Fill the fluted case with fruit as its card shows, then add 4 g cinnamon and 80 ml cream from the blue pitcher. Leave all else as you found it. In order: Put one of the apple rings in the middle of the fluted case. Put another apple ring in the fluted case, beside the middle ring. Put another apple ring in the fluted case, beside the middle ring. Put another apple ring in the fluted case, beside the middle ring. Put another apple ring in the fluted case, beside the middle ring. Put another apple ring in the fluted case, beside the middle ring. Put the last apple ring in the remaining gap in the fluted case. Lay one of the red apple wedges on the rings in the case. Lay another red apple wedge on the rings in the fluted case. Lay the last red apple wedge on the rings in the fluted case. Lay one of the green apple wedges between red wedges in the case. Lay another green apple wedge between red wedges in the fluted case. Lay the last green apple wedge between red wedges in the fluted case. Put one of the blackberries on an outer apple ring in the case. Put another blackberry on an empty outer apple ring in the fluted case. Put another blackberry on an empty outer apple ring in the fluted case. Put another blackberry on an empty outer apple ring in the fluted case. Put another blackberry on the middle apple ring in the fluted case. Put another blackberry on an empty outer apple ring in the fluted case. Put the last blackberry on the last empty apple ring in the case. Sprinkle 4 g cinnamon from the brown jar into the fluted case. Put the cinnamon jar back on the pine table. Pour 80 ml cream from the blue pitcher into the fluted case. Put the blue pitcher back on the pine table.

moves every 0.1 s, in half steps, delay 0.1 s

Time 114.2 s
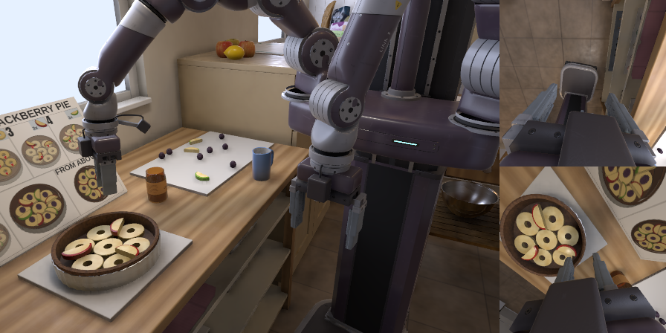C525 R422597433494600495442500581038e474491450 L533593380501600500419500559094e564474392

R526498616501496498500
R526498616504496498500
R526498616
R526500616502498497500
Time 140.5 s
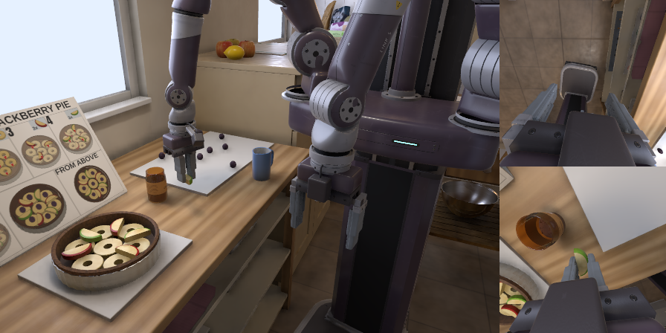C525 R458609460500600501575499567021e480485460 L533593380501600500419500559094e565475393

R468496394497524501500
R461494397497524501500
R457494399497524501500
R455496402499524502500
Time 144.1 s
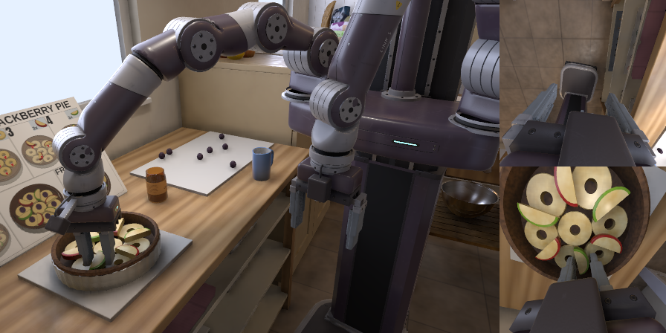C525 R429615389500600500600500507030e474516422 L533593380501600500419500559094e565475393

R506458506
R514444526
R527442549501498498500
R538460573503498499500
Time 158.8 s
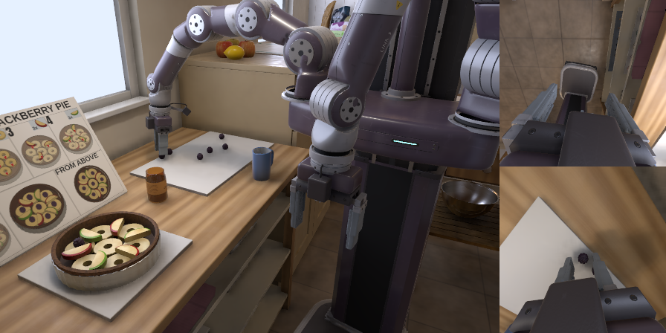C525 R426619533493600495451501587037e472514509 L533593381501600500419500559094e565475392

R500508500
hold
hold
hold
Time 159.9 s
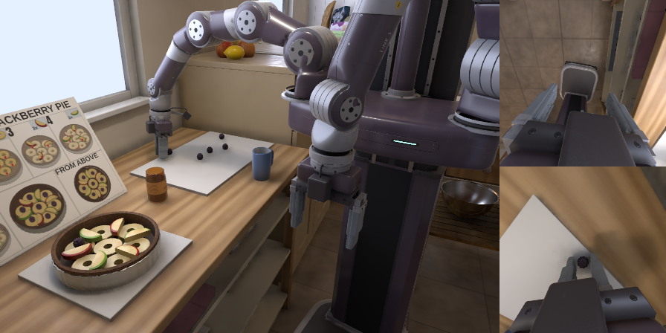C525 R425621533493600495451500587020e472516509 L533593381501600500419500559094e565475392

R503496499500500500496
R503486499
R503466499
R504442491
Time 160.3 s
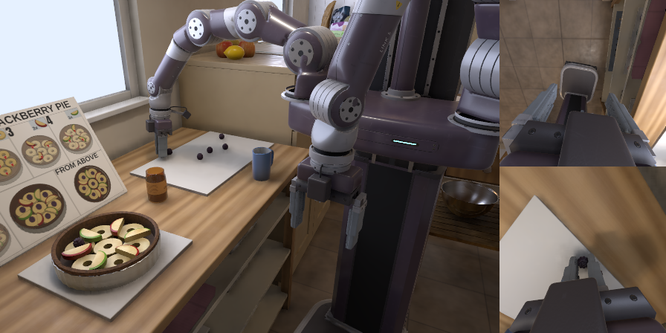C525 R426618533493600496451500587021e473513509 L533593381501600500419500559094e565475392

R502418479
R501412455
R499424427500498500500
R498448402
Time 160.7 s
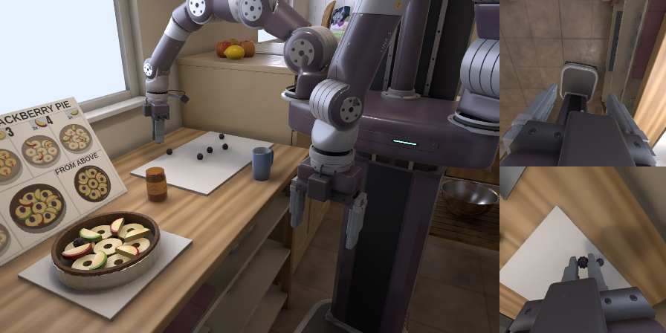C525 R425604527492600496451499587021e474501505 L533593381501600500419500559094e565475392

R499474391498498499500
R499490384
R496496384498498499500
R497498382
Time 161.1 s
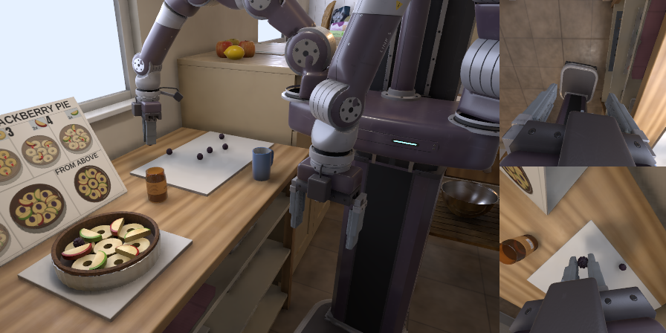C525 R424599501492600497449499586021e473489488 L533593380501600500419500559094e565475393

R499498384497498501500
R500500382
R499498384497498501500
R499498384
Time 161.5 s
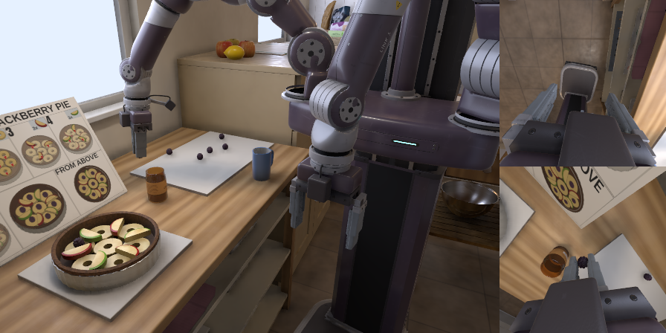C525 R424599479492600496449499586021e472487478 L533593380501600500419500559094e565475393

R499498384498498499500
R500498382498496499500
R500498382
R499500384
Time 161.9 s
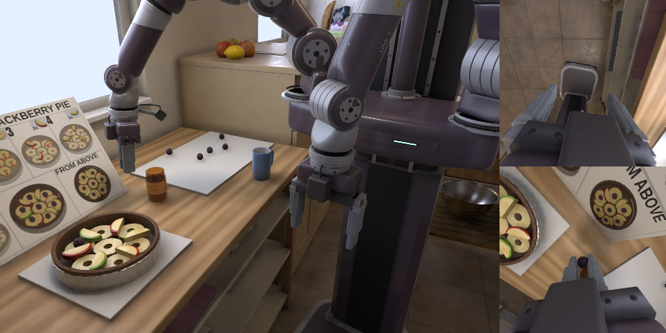C525 R423599452493600496447500585021e471488459 L533593380501600500419500559094e565475393

R499498384
R499498384499498502500
R499498384
R499500384
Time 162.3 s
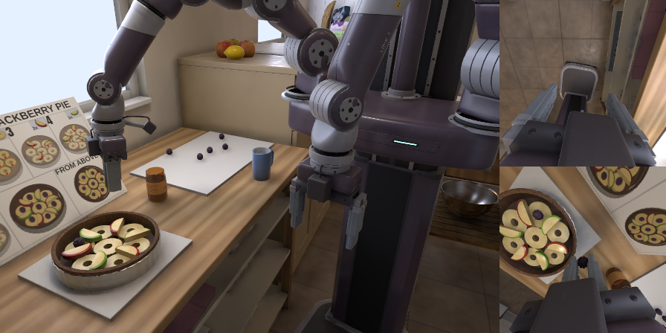C525 R422599427493600496446499584021e472491445 L533593380501600500419500559094e565475393

R499502384497498501500
R499508386
R500516389
R500524403499498502500
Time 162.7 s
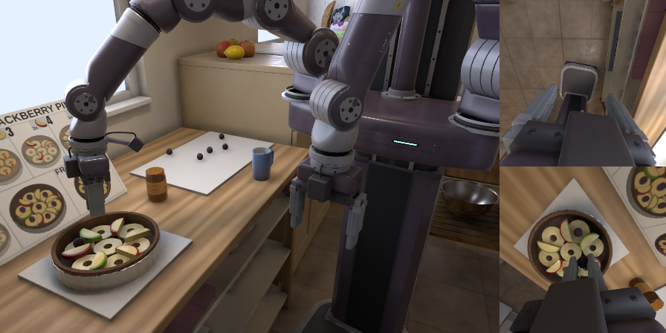C525 R421601404493600496445500584021e473499432 L533593380501600500419500559094e565475393

R500530421
R500528442
R501522462497498501500
R503514478
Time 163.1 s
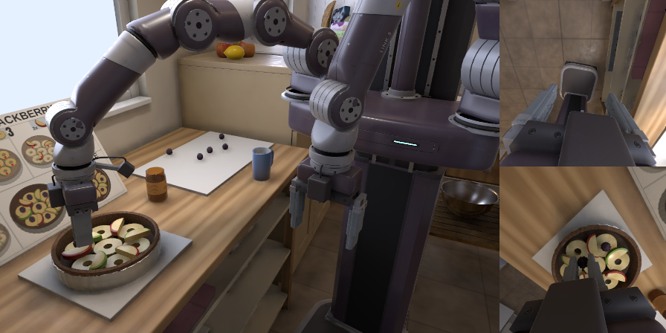C525 R421607390493600496444500583021e473510425 L533593380501600500419500559094e565475393

hold
R502500497
hold
hold
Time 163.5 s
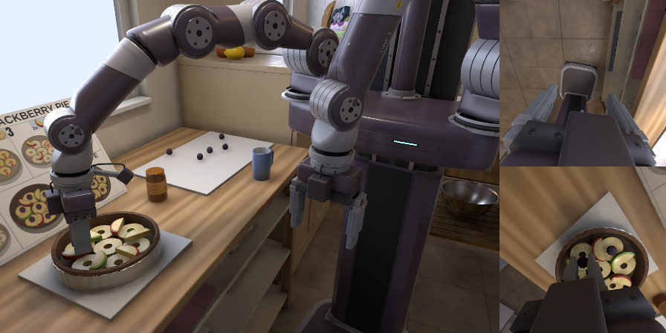C525 R421608389493600495444500583021e473512424 L533593380501600500419500559094e565475393

hold
hold
hold
R506496502
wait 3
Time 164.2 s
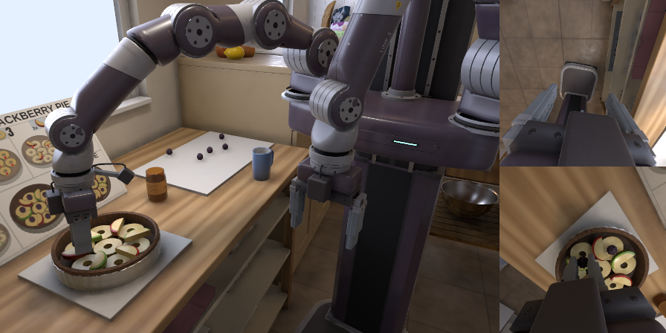C525 R421608389493600495444500583021e473511424 L533593380501600500419500559094e565475393

R509514501
R512528501
R509526501
R504512501499500502515
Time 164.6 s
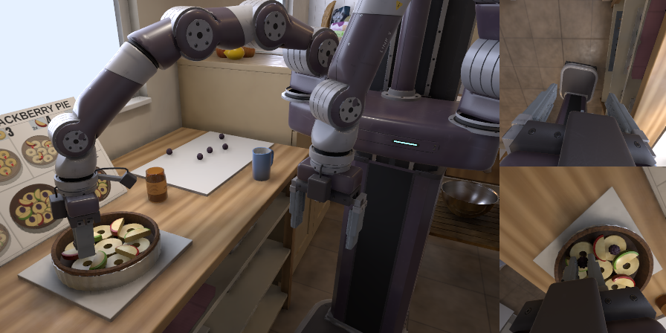C525 R422611389493600495444500583021e473513424 L533593380501600500419500559094e565475393

R504502501500500500508
hold
hold
R502494501
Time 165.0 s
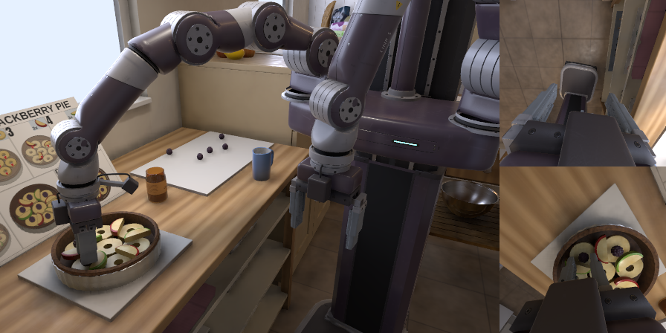C525 R422613389493600495444500583029e473514424 L533593380501600500419500559094e565475393

R502478504
R505456511
R511438534500502500500
R519434558500506500500
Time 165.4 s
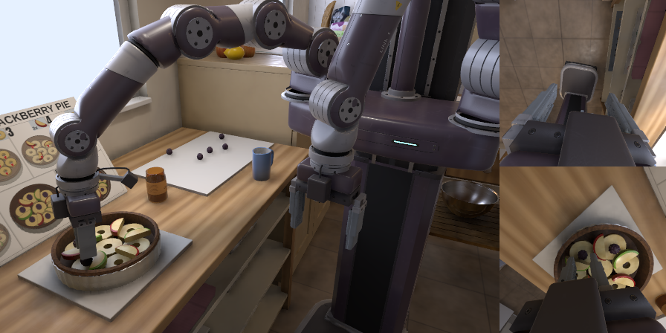C525 R423607391493600495444500583029e474506426 L533593380501600500419500559094e565475393

R524448583501508498500
R529468601501510498508
R530486609502510497500
R531496612502510497500
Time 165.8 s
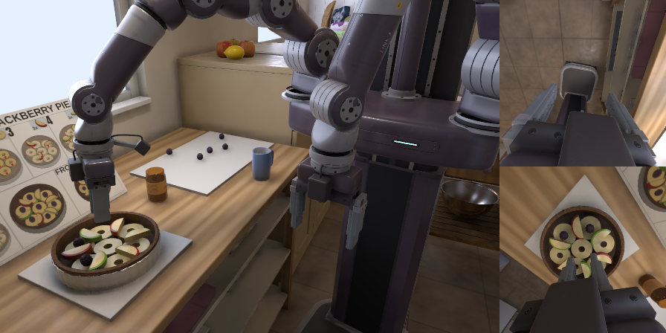C525 R427598409493600495449501586037e476491437 L533593380501600500419500559094e565475393

R531498612502510497500
R532498613502510497500
R532498613504510498500
R532500613504510498500
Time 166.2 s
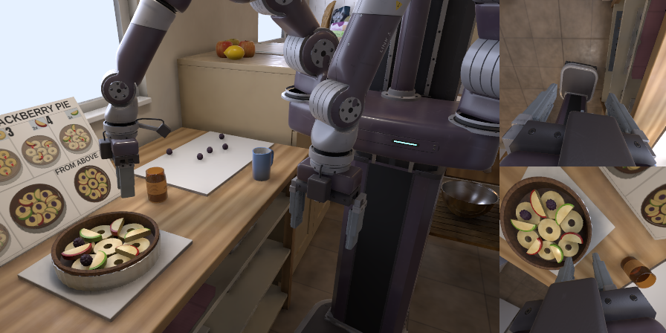C525 R433598433494600496456501590037e477484449 L533593380501600500419500559094e565475393

R532500613502510497500
R532498613502510497500
R530498614501512498500
R531500615501512498500
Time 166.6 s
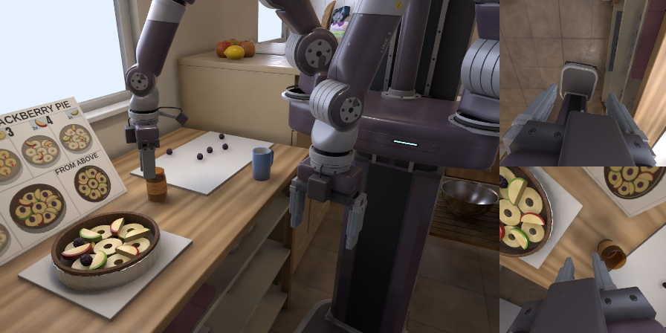C525 R439598453495600497461501592037e478481460 L533593380501600500419500559094e565475393

R532498613504510498500
R532498613504510498500
R532500613502510497500
R531500615502512497500
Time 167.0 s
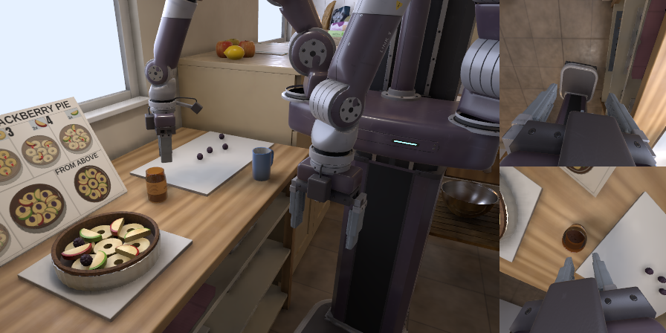C525 R446598480496600498470501595037e481479478 L533593380501600500419500559094e565475393

R530500614504512498500
R531502612503510499500
R532510613503510499500
R532522610502510497500
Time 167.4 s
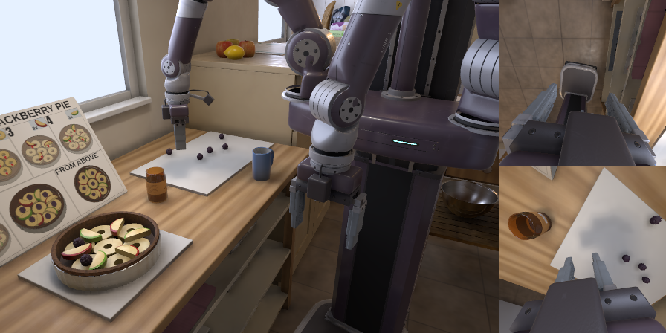C525 R452599503497600498477501597037e484480493 L533593380501600500419500559094e565475393

R530538602502510497500
R527548593504510498500
R522550575504512498500
R517544557503512499500
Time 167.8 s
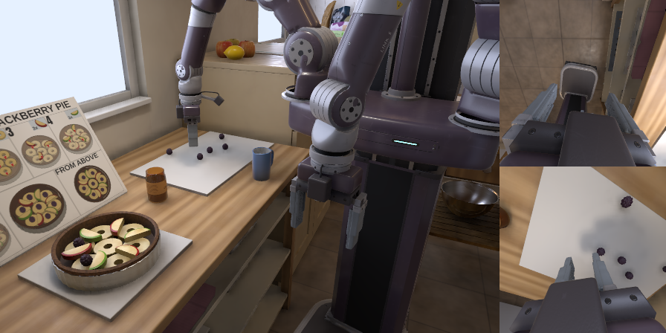C525 R457607524499600499484501599037e485490506 L533593381500600500419500559094e565475393

R512534539503508499500
R509524526503506499500
R506512513
hold
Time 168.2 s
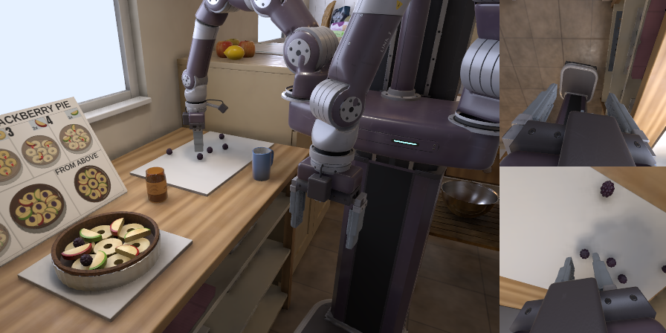C525 R459614531500600500490500600037e485495511 L533593381500600500419500559094e565475392

hold
R500498500500500500500
hold
hold
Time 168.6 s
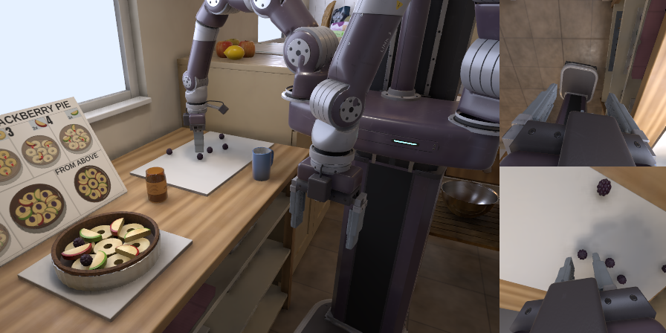C525 R459614532500600500490500600037e485495511 L533593381501600500419500559094e565475393

R503500499
hold
R503504499
R503516499
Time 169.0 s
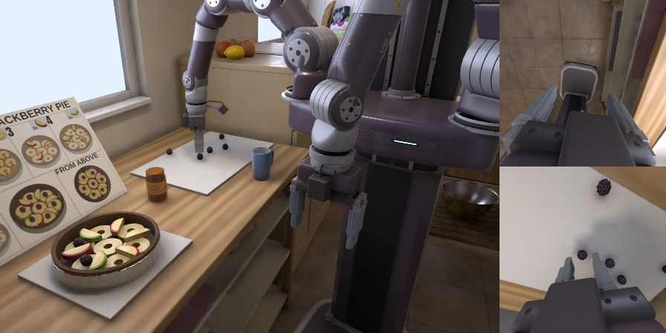C525 R459615532500600500490500600037e485495511 L533593381501600500419500559094e565475393

R503524499
R503526499
R503520499
R501514498
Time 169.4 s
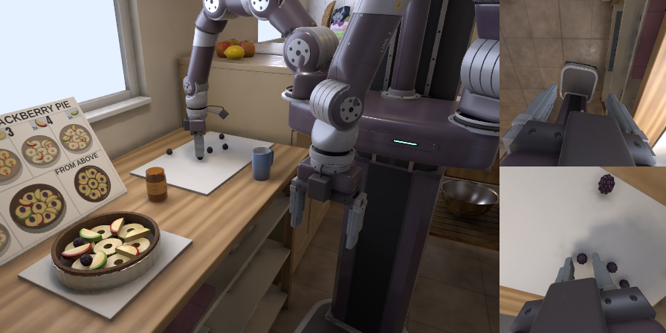C525 R459620532500600500490500600037e484500512 L533593381501600500419500559094e565475393

R501506498
hold
hold
R503498499500500500481
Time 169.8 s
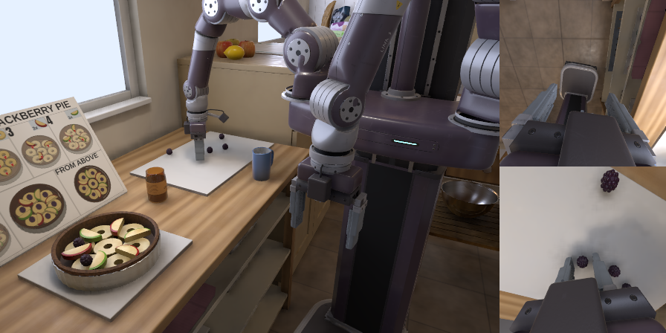C525 R459621532500600500490500600037e483501512 L533593381501600500419500559094e565475393

hold
hold
hold
R500494500500500500494
R501478498
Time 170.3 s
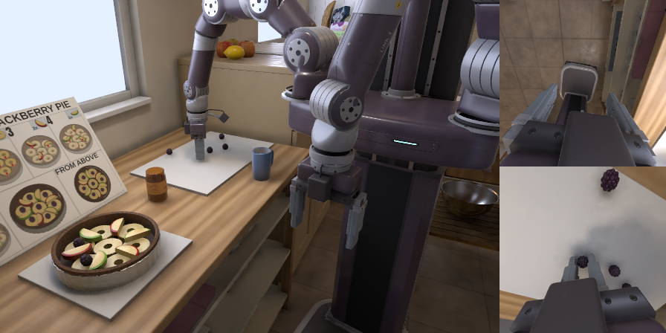C525 R459621532500600500490500600021e483501512 L533593381501600500419500559094e565475393

R503458492
R503444471500502500500
R505442446
R507460418500504500500
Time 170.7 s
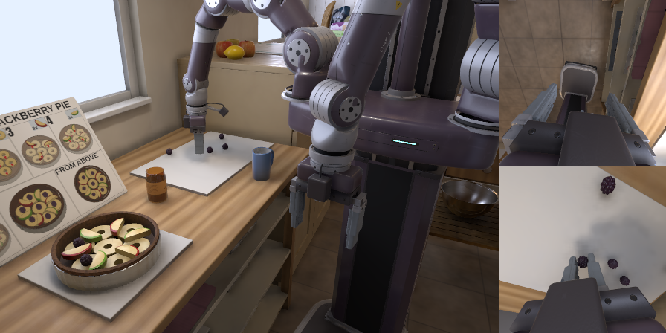C525 R459612528500600500491500600021e485491507 L533593381501600500419500559094e565475392

R506482398
R506494391498504499500
R506498391497504501500
R506498391497504501500
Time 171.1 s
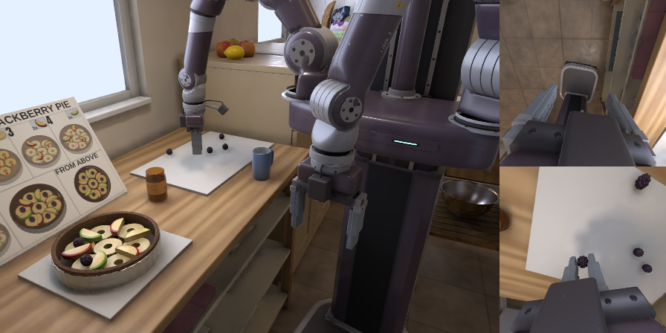C525 R461609507500600501494499600021e483485493 L533593380501600500419500559094e565475393

R507496389497506501500
R509496390
R507498392497504501500
R501496390497504501500
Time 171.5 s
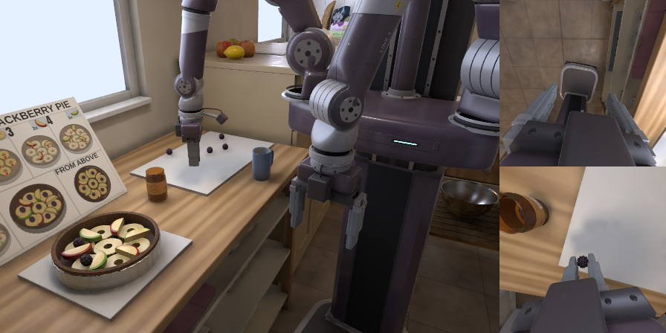C525 R462608484500600501497499600021e480483477 L533593380501600500419500559094e565475393

R494496390498504499500
R475496397498506499500
R455496405
R439496411497504501500
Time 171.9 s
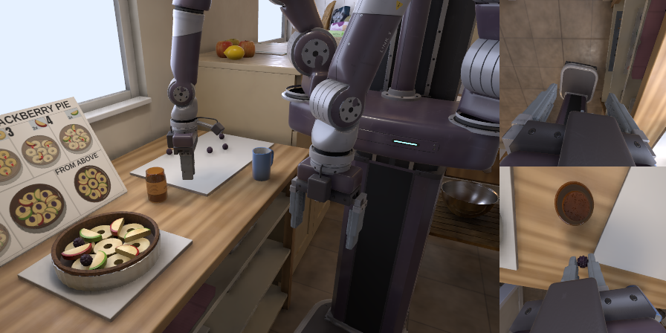C525 R459608465500600501501499600021e479483465 L533593380501600500419500559094e565475393

R432496418497504501500
R430496422497506501500
R428494421499506502500
R426494419499504502500
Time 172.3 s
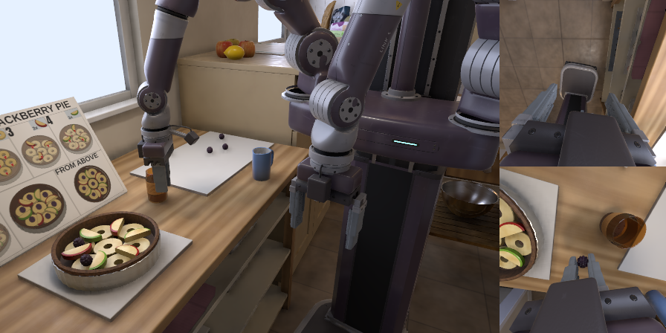C525 R443607445501600501504499600021e475489451 L533593380501600500419500559094e565475393

R427496422499504502500
R430496424499506502500
R435496425
R446500433498504503500
